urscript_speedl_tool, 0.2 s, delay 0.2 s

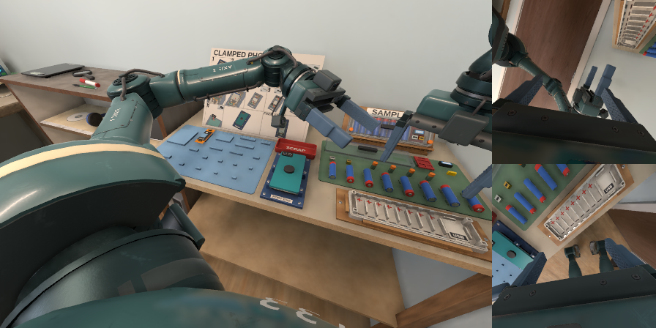R 309 220 244, 0 100 0, 67 0 -74, 110. L 187 162 280, 60 29 -75, 75 14 65, 110. Base. Head 48 40. Camera 395, 0 64 77, 100 0 0

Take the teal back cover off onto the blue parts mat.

speedl(in_tool([0.000, 0.000, 0.000, 0.00, 0.00, 0.00]), a=5) # right
rq_move(0) # right
speedl(in_tool([0.163, -0.020, -0.001, 0.42, 1.06, 1.08]), a=5) # left
rq_move(0) # left
set_base([0.000, 0.000, 0.00])
set_head([0.00, 0.00])
